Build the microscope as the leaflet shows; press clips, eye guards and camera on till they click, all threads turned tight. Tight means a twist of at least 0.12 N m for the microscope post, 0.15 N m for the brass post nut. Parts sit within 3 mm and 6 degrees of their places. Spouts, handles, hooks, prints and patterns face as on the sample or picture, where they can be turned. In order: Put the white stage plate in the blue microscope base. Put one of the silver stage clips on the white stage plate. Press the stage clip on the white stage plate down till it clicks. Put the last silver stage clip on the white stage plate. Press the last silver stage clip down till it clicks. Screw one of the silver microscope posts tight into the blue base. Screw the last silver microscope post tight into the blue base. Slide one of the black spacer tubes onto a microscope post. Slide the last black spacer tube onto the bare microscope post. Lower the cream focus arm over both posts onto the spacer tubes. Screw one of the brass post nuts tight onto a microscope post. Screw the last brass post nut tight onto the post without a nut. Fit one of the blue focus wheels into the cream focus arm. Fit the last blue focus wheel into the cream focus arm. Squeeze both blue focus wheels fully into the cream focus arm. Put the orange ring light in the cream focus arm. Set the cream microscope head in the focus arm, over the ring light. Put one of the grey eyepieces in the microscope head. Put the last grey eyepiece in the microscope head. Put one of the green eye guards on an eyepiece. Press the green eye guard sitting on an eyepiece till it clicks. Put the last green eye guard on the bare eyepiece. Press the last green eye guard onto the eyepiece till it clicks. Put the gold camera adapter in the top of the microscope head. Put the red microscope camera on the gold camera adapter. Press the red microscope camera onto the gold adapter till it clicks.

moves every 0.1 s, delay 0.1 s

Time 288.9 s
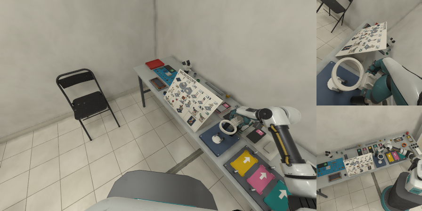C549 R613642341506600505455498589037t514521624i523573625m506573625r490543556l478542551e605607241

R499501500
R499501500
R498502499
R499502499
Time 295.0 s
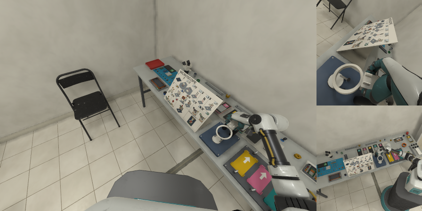C549 R613654342509599507454498589037t515521624i524572625m508574625r490543556l478542550e600612242

hold
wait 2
R499499499t505528492i498485497m498487497
Rt501500500i500499500m500499500
Rt500498500i500502500m500502500
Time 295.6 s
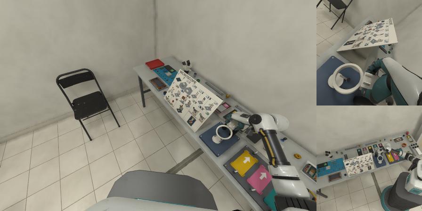C549 R613654342509599507453498588038t515521624i524573626m508574625r490543556l478542550e600612242

Rt500496500i500504500m501504500
Rt500489499i500510500m500510500r500499502l500499501
Ri499511500m499512500r500497503l500498505
Rt500495500i499505499m498506500r500499505l500499504
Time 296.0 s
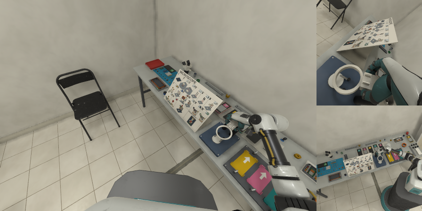C549 R613654342509599507454498589048t515516624i524578626m508579625r490543556l478542551e600612242

Rt500501500i500499499m499498500r500499503l501498504
Rt500503501i500497500m499495500r500501505l501499505
Rr500499505l501499505
Rr500499505l500500505
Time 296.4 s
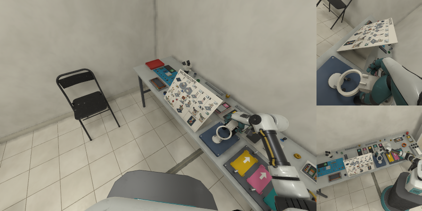C549 R613654342509599508454497589056t515511624i524582625m507583625r490541561l479539556e600612242

Rl500500504
Rl500501503
R500500501
R501505501501500503500
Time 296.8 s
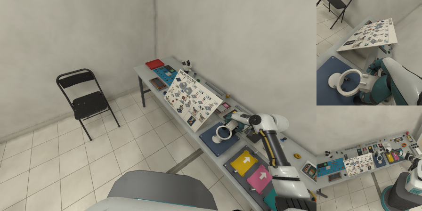C549 R613654342509599508454497589055t515512625i524581626m506582625r490540566l479539561e600612242

R502510500504498503500l499501501
R503512499507495502500
R504513499508493501500
R504511500508493501500l500501500
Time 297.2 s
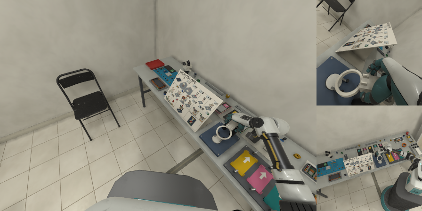C549 R614656343508598519449488585055t515512625i524581626m506582625r490540566l479539561e603611239

R504510501506494501500
R503509501503496502500
hold
Rl499500499
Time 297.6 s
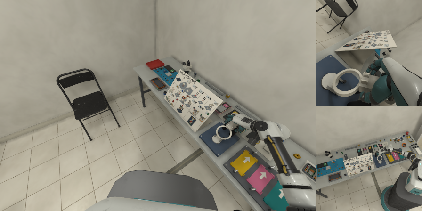C549 R615656343507596528443481580055t515512625i524581626m506582625r490540566l479540561e605610236

Rl499499499
hold
R502507500t500505500i500495500m500495500l500499499
hold
Ri500495500m500495500
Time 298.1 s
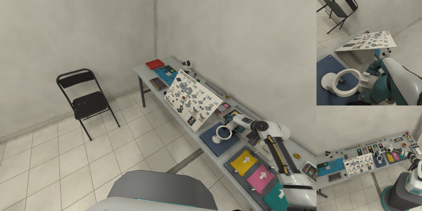C549 R615656343507596528443481580048t515515625i524578626m506578625r490540566l479539560e605609236

Rt500504500i500494500m500495500
Rt500504500i500494500m500495500
Rt500504500i500497500m500499500
R502507499497501502500t500501499m500499499
Rt501515497i499491498m500492498r500500498l500500498
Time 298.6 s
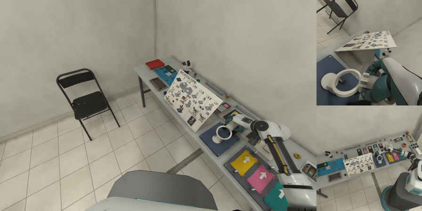C549 R615656343507596528443481580042t515518625i524575626m506576625r490540566l479539560e605609236

Rt503529492i498483496m499485495r500500497
Rt504539487i498478494m499480493l501500497
Rr500500497
Rt504539486i498478494m500480493r500500497l501500497
Ri497483495r500500497
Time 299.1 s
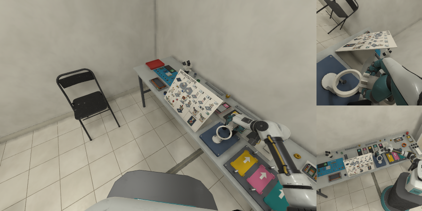C549 R615656343507596528443481580036t514520624i525569625m506574625r490540562l480540557e605609236

Rr500500497l500500498
hold
Rr500500497l500500498
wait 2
R502507499497502504500t507547479i496478493m499475490r499501498l500500498
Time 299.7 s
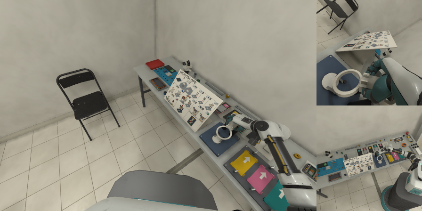C549 R615656343507596527443481580036t514521624i525569625m506574625r491540559l480540554e605609236

R501507499496502506500t507549477i496476492m499474489
R501506499495502507500t508551475i496473491m499471488
R501504499494502508500r500501499l500501498
R502502499493502511500
